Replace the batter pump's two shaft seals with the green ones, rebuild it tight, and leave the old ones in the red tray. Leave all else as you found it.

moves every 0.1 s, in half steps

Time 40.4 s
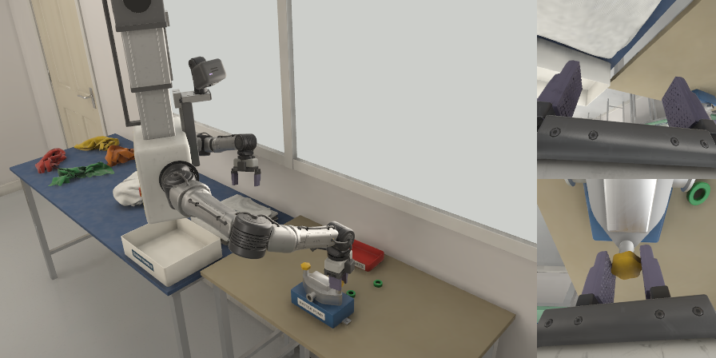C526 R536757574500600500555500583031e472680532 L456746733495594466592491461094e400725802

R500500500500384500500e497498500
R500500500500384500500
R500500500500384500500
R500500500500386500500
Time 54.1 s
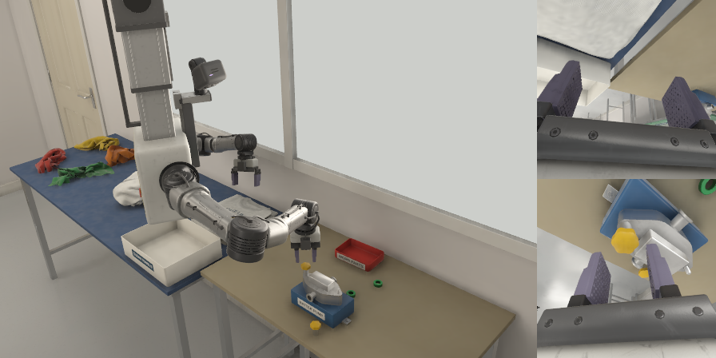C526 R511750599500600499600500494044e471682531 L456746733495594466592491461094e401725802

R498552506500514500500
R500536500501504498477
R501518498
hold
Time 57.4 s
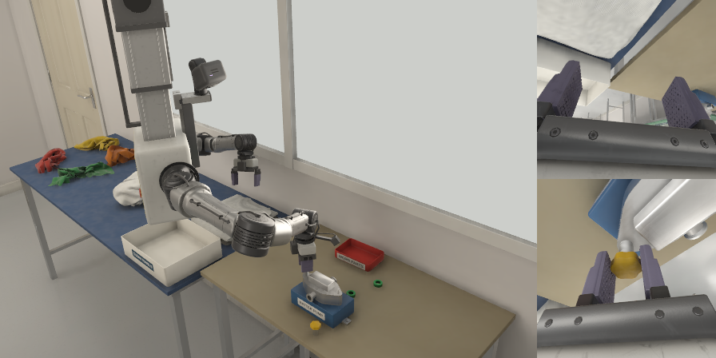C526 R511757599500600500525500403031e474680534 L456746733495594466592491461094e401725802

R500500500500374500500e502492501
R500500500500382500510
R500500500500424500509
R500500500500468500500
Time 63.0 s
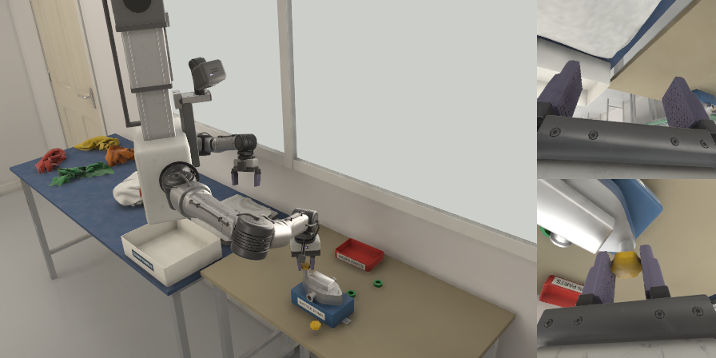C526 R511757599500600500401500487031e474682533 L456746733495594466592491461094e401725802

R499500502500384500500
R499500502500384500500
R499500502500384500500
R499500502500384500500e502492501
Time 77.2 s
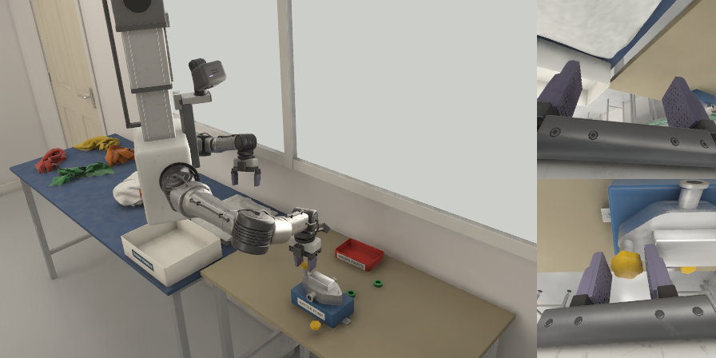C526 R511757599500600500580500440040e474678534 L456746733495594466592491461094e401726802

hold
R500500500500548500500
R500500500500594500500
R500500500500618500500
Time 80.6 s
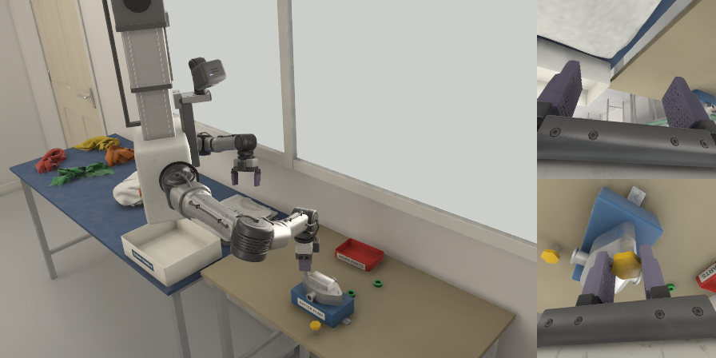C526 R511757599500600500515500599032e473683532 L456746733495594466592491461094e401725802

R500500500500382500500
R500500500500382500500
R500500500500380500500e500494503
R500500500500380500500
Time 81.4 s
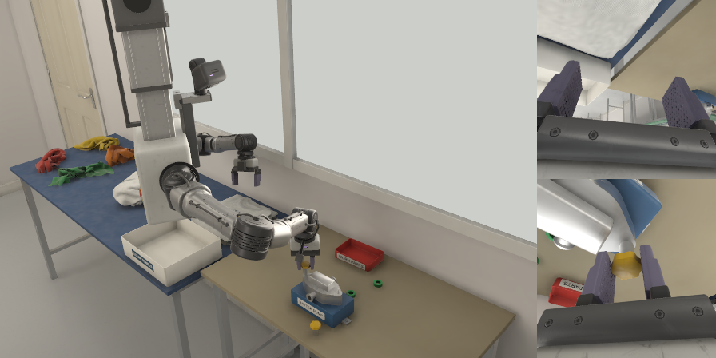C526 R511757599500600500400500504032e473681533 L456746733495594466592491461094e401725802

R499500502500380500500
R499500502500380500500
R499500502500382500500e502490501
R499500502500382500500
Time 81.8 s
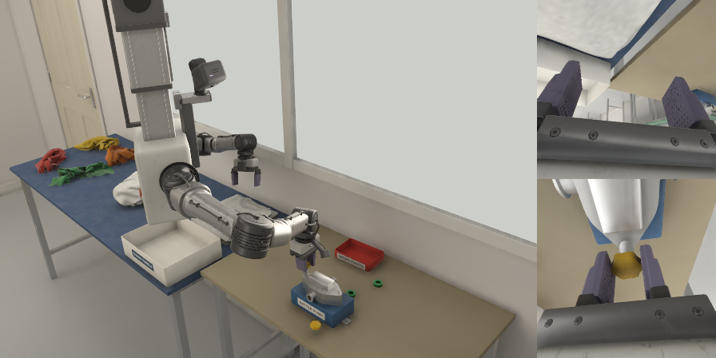C526 R511757599500600500431500428032e474680533 L456746733495594466592491461094e401725802

R499500502500380500500
R497500500500380500500
R497500500500380500500
R497498500500382500500e503492505
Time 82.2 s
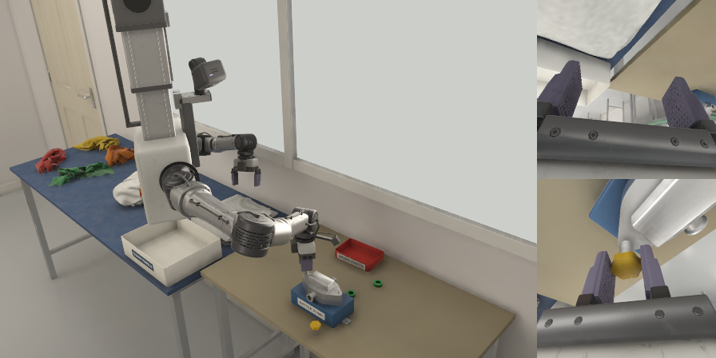C526 R511756599500600500519500402032e474680533 L456746733495594466592491461094e401725802

R497496500500382500500
R500492500500388500500
R498494499500428500500
R500498500500470500500
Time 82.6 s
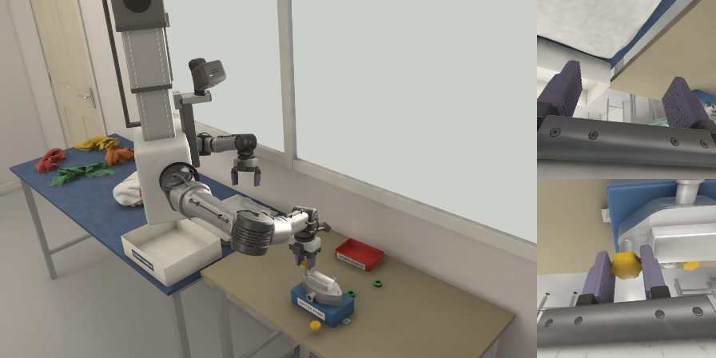C526 R511755599500600500579500438032e474679533 L456746733495594466592491461094e401725802

hold
R500500500
R500498500
R500486500
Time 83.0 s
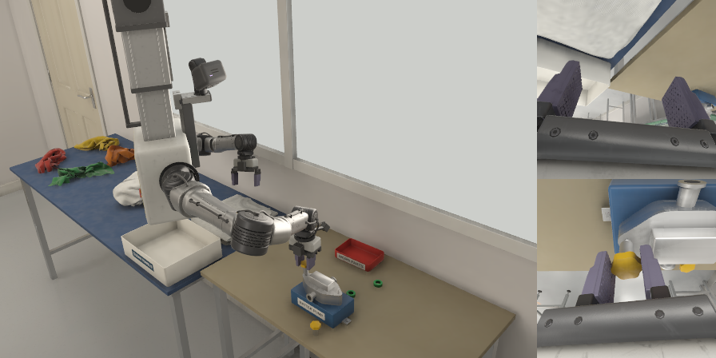C526 R511755599500600500580500441032e474679533 L456746733495594466592491461094e401725802

R499474502500502500500
R495466512500508500500
R489470528500516500500
R482504553500528500500e535490530
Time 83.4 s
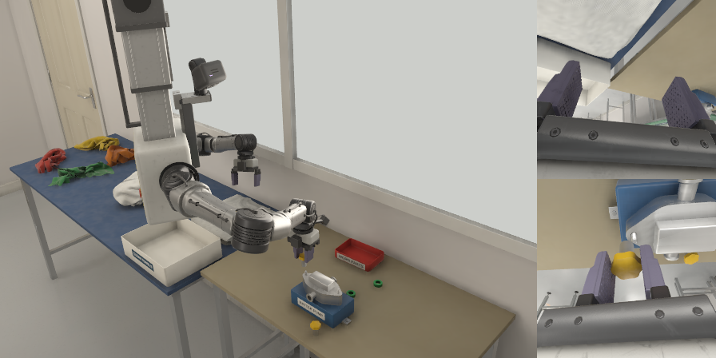C526 R510749603500600500575500434032e474677533 L456746733495594466592491461094e401725802

R474544570499540502500e560500553
R468568583499546502500
R467572588500548500500
R467574588501548498500
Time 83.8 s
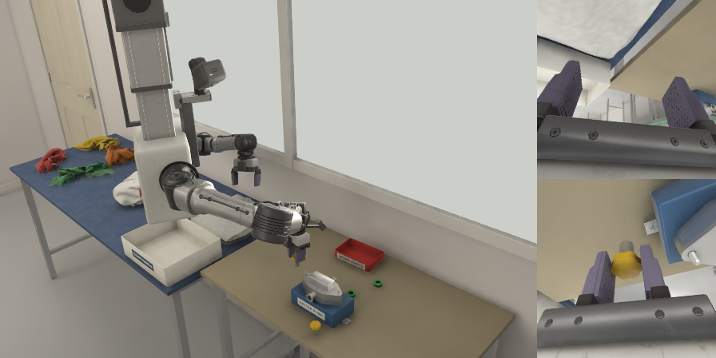C526 R504761618500600499554500416032e487680546 L456746733495594466592491461094e401725802

R467574585501548498500 L500500500
R467572585502548501500
R470566579502544501500
R477552561501536498500e529542561
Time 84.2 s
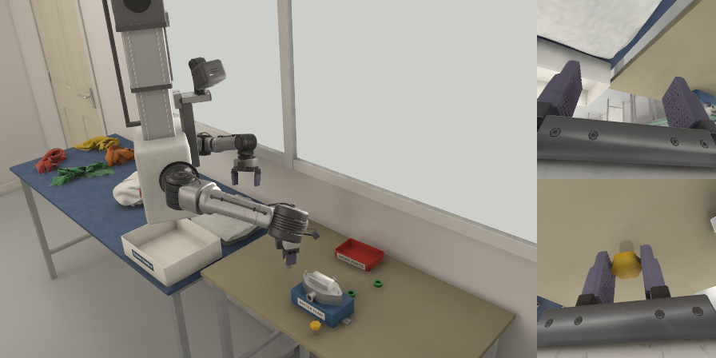C526 R497777637499600500521500402032e498691563 L456746733495594466592491461094e401725802

R485538540501524498500
R493526520500512500500
R498520506
R500512500
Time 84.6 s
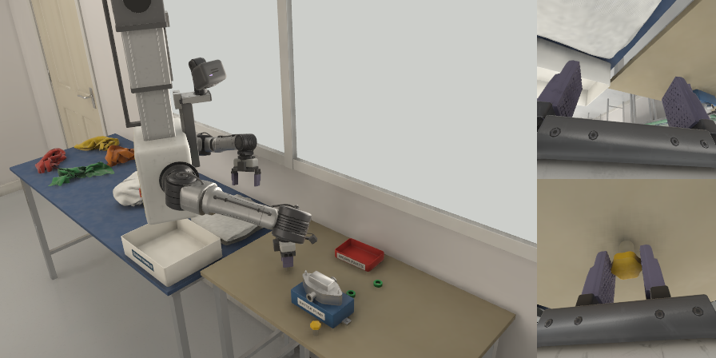C526 R496783641500600500513500401032e500696570 L456746733495594466592491461094e401725802

hold
hold
R501500498500500500512
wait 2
R500500500
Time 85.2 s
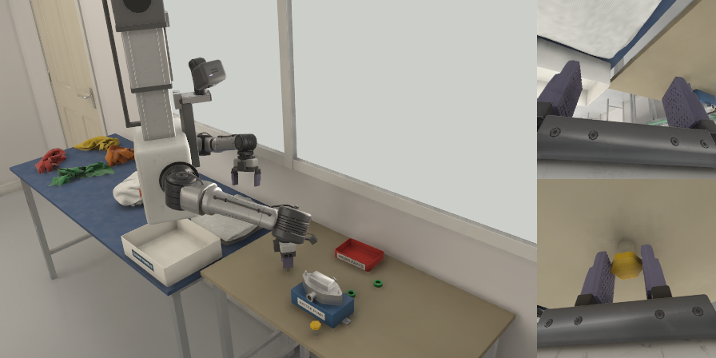C526 R496783641500600500513500401038e500696569 L456746733495594466592491461094e401725802

hold
hold
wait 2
R500486500
R500468500
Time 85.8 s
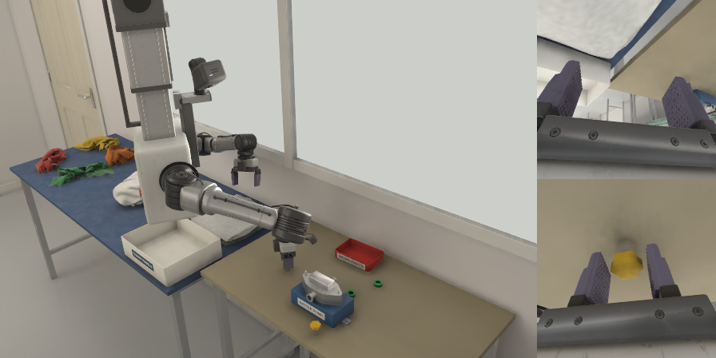C526 R496782641500600500513500401044e500696569 L456746733495594466592491461094e401725802

R504446495500504500500
R509432487500508500512
R518428463500518500500
R531432439500530500500
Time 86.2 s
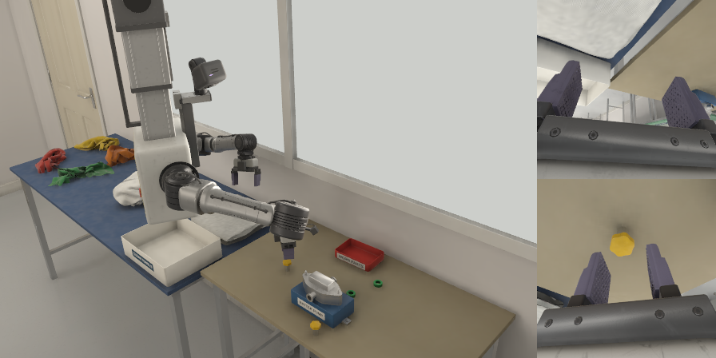C526 R498769637500600500507500400044e498689563 L456746733495594466592491461094e401725802

R542442417500540500500
R549450405500546500500e443468412
R551454399499550502500e435474416
R553454398499550502500e434476423
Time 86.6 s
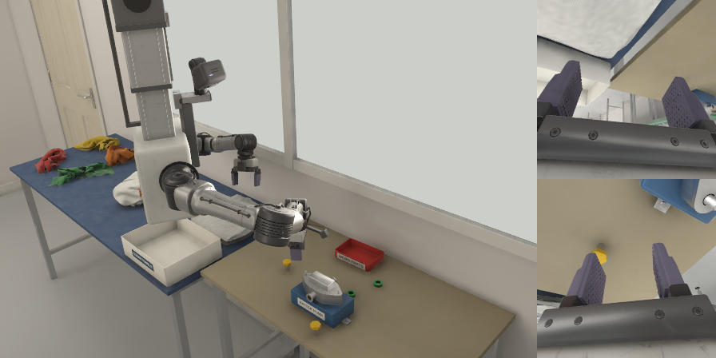C526 R506759622500600501480501402056e487682545 L456746733495594466592491461094e401725802

R553456398500550500500
R551456399498550499500
R551464399498552499500
R550476404500550500500
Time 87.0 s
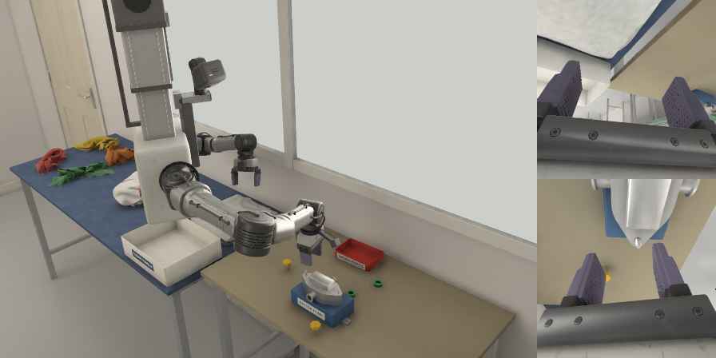C526 R517749598500600500443500418056e474680533 L456746733495594466592491461094e401725802

R539516426500538500500
R525556453498522499500
R510572479497510500500e510514506
R502564494e515510510
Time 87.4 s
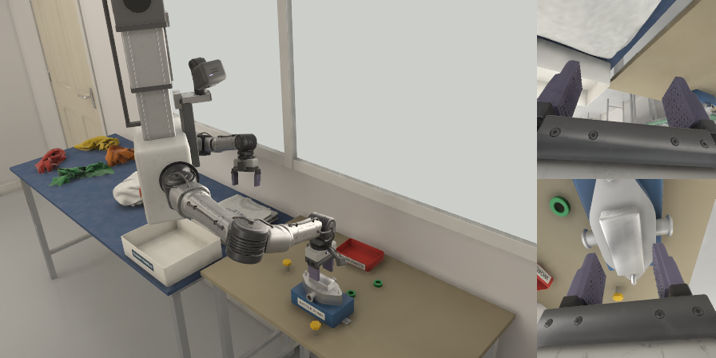C526 R523757586500600500428500431056e471683531 L456746733495594466592491461094e401725802

R500546500500500500500e513506509
R500532500501500498473
R502514501
R500506500
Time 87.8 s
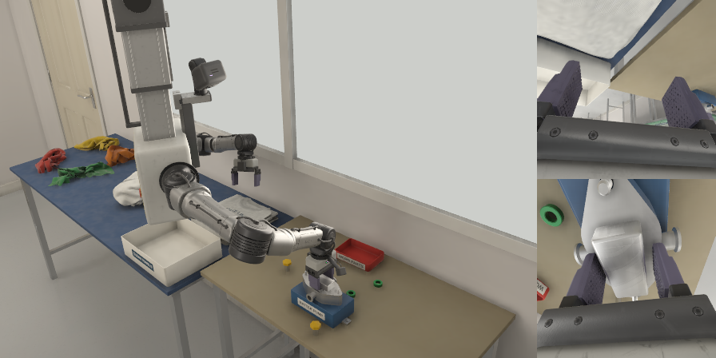C526 R523764586500600500427500431054e473684532 L456746733495594466592491461094e401725802

hold
hold
hold
hold
hold
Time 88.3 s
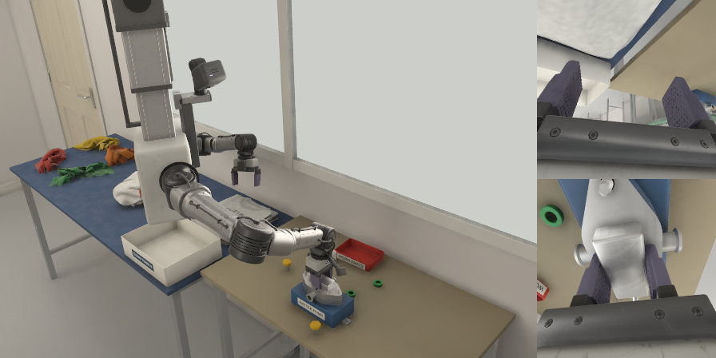C526 R523764586500600500427500431040e473684532 L456746733495594466592491461094e401725802

R500484500
R500466500
R501444498
R505430494
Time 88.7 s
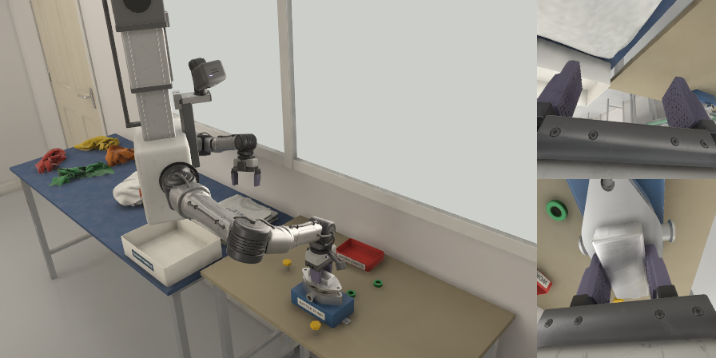C526 R523759586500600500427500431040e471683531 L456746733495594466592491461094e401725802

R515434476
R526452454
R542484423
R553510401
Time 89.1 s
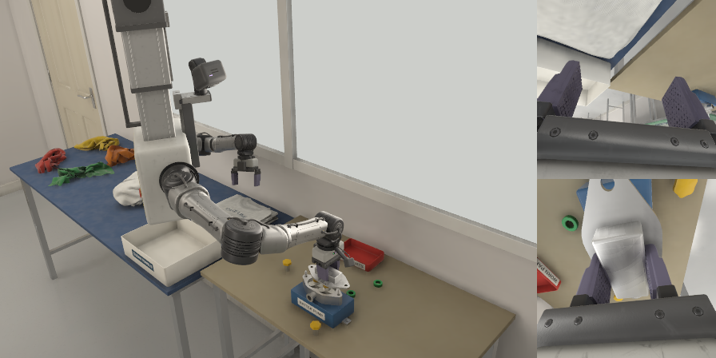C526 R529750575500600500428500431040e467681528 L456746733495594466592491461094e401725802

R561524389e496504499
R562528387e507502504
R561532389
R557542393
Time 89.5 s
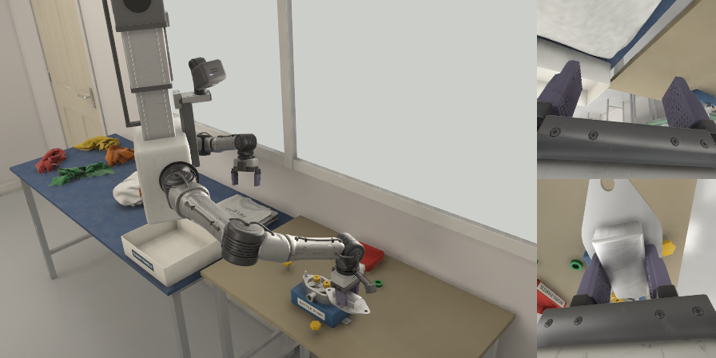C526 R541757552500600501428500431040e467683528 L456746733495594466592491461094e401725802

R547558414
R533576439
R519592469
R508598488e537536531
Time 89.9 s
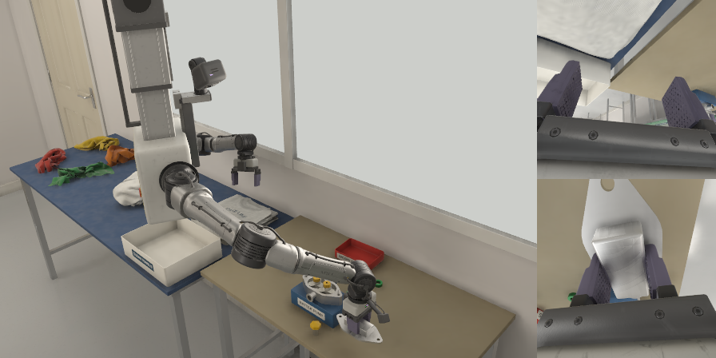C526 R547774541500600501427500431040e474689533 L456746733495594466592491461094e401725802

R501586498
R503568500
R501546498
R500528500
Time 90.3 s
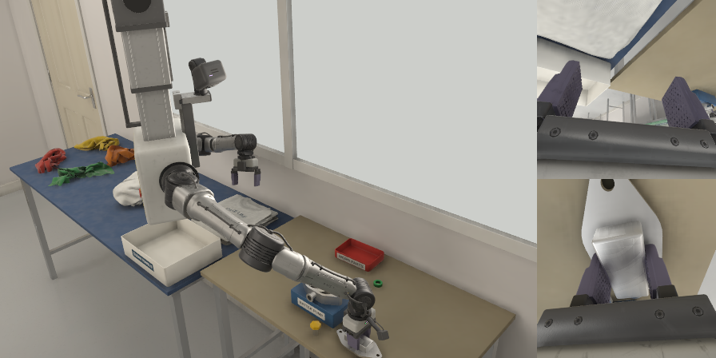C526 R547786541500600500427500431040e479695538 L456746733495594466592491461094e401725802

R500512500
hold
hold
hold
R500502500500500500516
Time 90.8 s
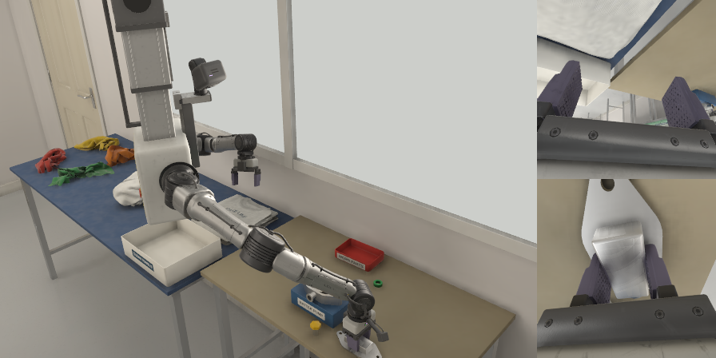C526 R547788541500600500427500431040e479696539 L456746733495594466592491461094e401725802

hold
R500500500
hold
R500500500
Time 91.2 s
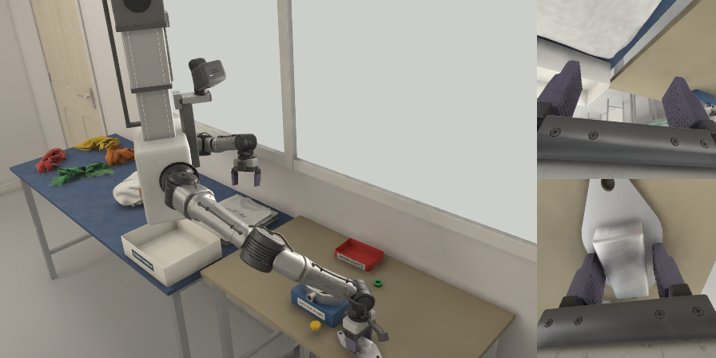C526 R547788541500600500427500431056e479696539 L456746733495594466592491461094e401725802

hold
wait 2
R500484500
R500464500
R501438498
